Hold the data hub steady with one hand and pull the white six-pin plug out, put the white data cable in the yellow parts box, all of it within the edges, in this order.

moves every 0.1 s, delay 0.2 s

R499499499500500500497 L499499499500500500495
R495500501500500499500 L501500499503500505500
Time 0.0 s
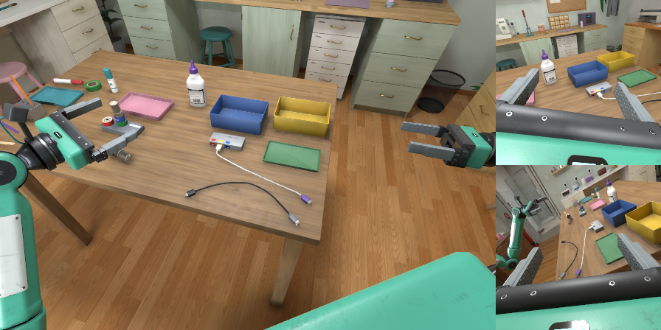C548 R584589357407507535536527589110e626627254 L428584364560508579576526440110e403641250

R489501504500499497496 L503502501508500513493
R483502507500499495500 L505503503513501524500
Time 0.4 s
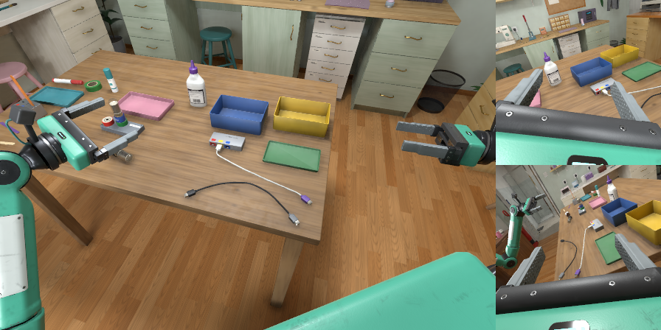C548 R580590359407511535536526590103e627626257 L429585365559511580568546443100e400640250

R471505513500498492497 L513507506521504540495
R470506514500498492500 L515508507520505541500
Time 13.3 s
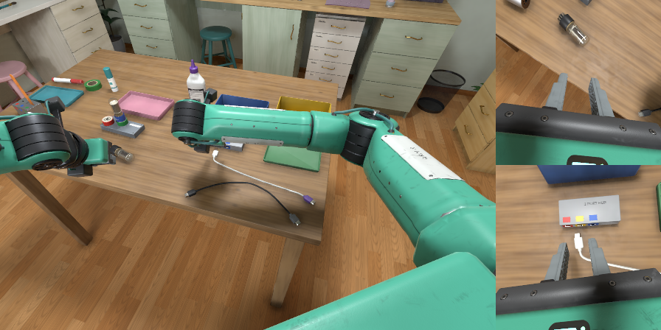C548 R473629390509582556599500484029e560588349 L411613356491582557599500515032e354538262

R501517503500501500500
R501513503
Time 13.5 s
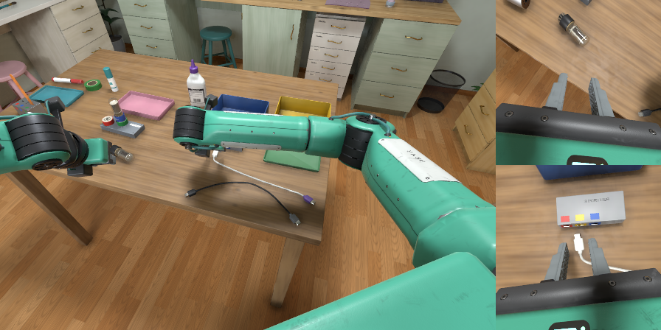C548 R473633391510582556599500483029e560590348 L411613356491582557599500515032e354538261

R501507501
hold
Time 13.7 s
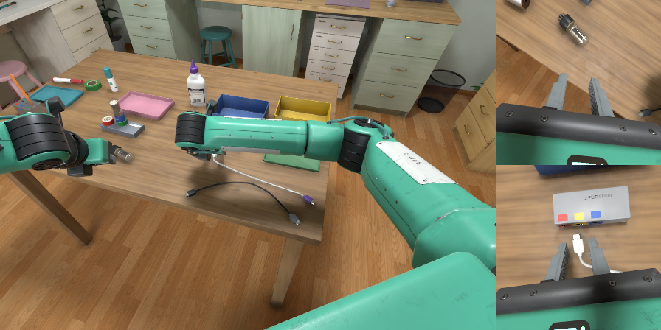C548 R473637392511582556598499482029e559591347 L411613356491582557599500515032e354538261

hold
R500499499500500500471
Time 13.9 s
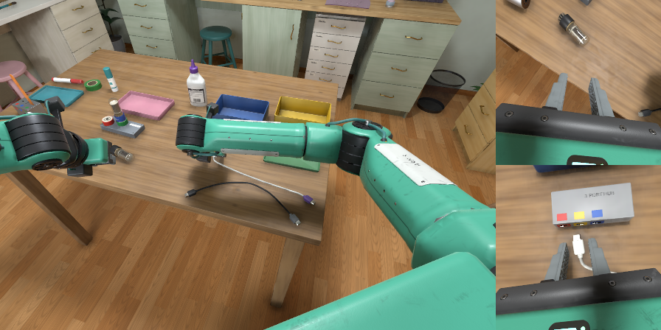C548 R473638392511582556598499482029e559591347 L411613356491582557599500515032e354538261

hold
hold
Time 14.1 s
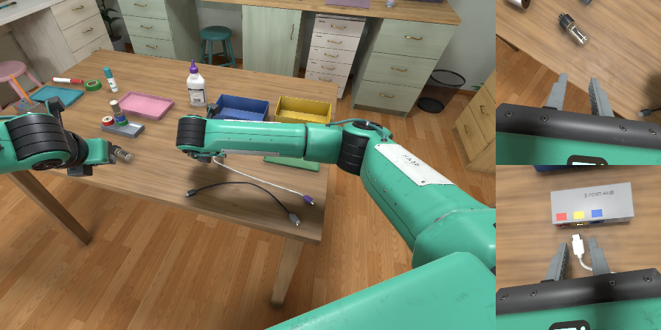C548 R473638392510582556598499482029e559591347 L411613356491582557599500515032e354538261

hold
hold
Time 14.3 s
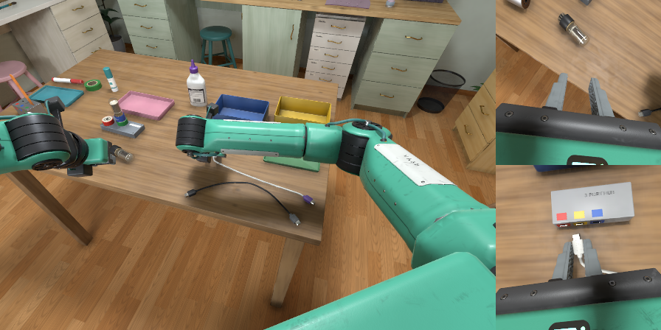C548 R473639392511582556598499482015e559591347 L411613356491582557599500515032e354538261

hold
R501493498
R502487496500499500500
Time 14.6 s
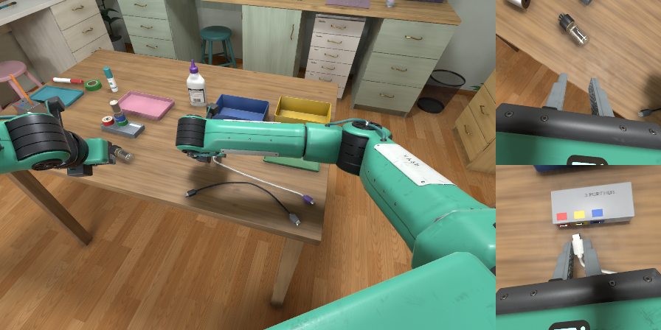C548 R473638392511582556598499482015e559591347 L411613356491582557599500515032e354538261

R504481494500497500500
R505476492501495500500
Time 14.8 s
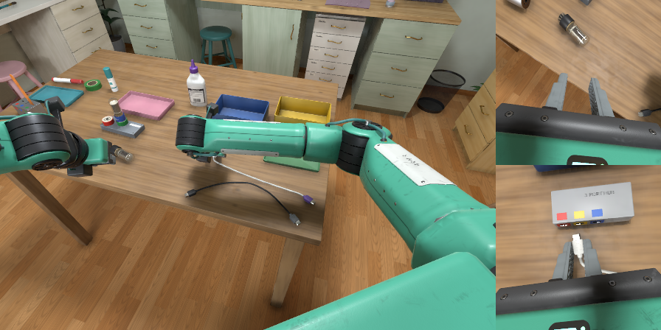C548 R473637392510582556598499483015e560590348 L411613356491582557599500515032e354538261

R507470489501494500500
R509465486500492500500
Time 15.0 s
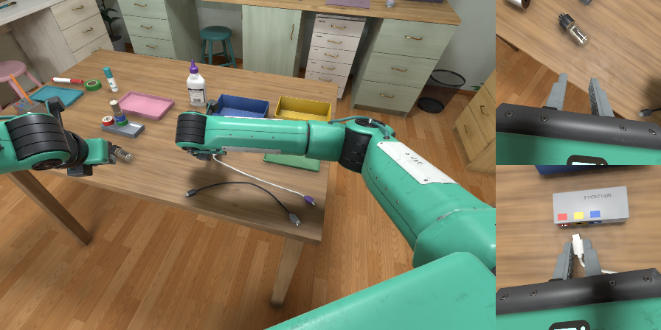C548 R474633390509582557599499486015e562588348 L411613356491582557599500515032e354538261

R511459484499489500500
R513454481500487500500
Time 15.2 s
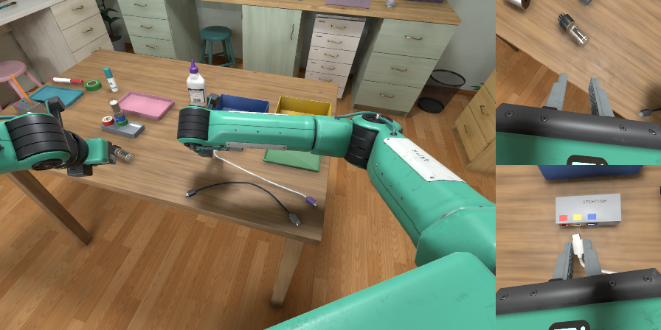C548 R475626388506582558600499491015e566585349 L411613356491582557599500515032e354538261

R516452479500486500500
R518453479500485499500
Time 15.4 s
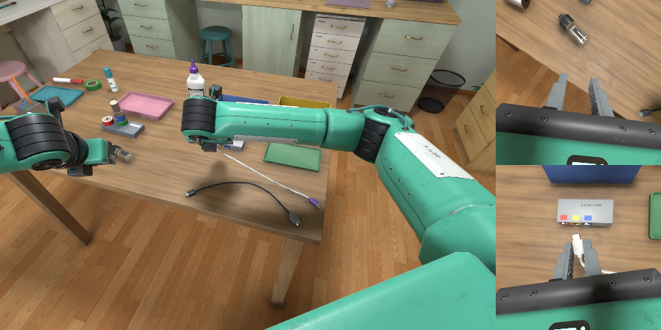C548 R478617384500582558600500500015e571581350 L411613356491582557599500515032e354538261

R518453478500484499500
R519454477499484500500e529475497
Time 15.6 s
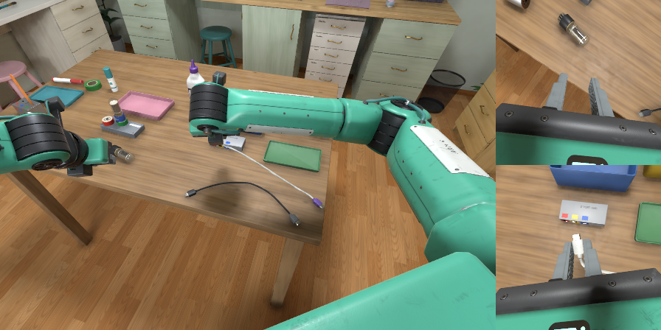C548 R481606379494581558599499511015e578576350 L411613356491582557599500515032e354538261

R520455477499484500500
R520454477500484499500
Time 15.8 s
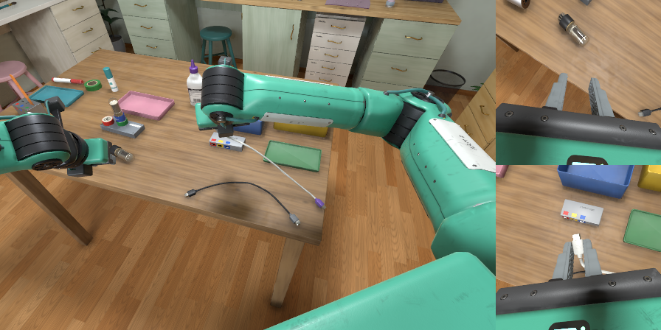C548 R485596375488581557597499523015e584571349 L411613356491582557599500515032e354538261

R520454477500484499500
R521455477500484500500
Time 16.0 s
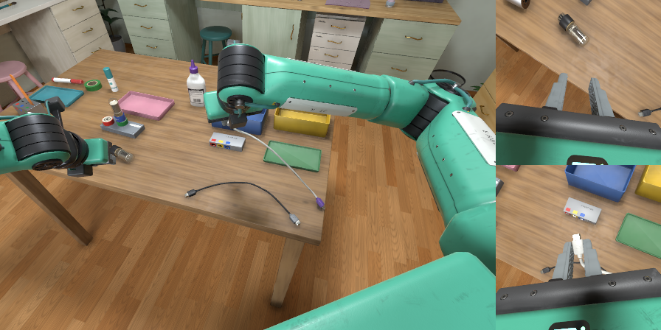C548 R490587370481581555594498535015e590566348 L411613356491582557599500515032e354538262

R521457481500483500500
R521458486499483500500
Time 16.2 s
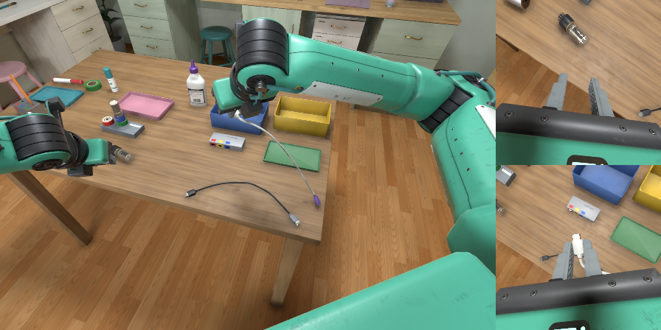C548 R494577365475581552589498546015e596562346 L411613356491582557599500515032e354538262

R519461495499484500500
R517465504500485500500
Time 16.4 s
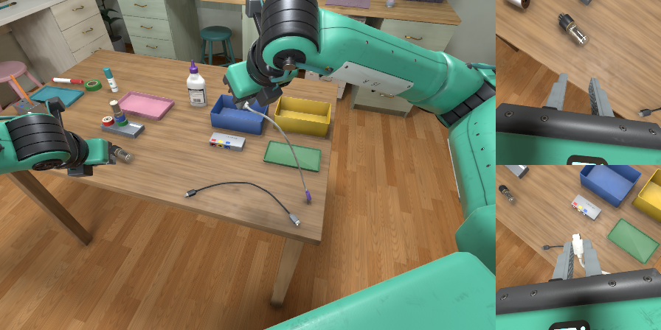C548 R499568361469581549582497557015e602558344 L411613357491582557599500515032e354538262

R515470514500486500500 L500499499
R513475523500487500500
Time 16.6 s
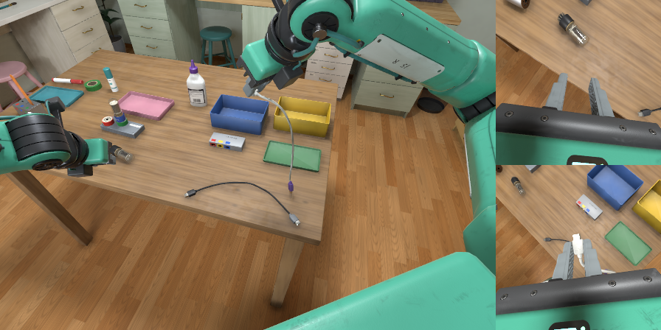C548 R503560361463582545575498566015e607556341 L411613357491582557599500515032e353538262

R511481533500488500500
R509485541501489500500
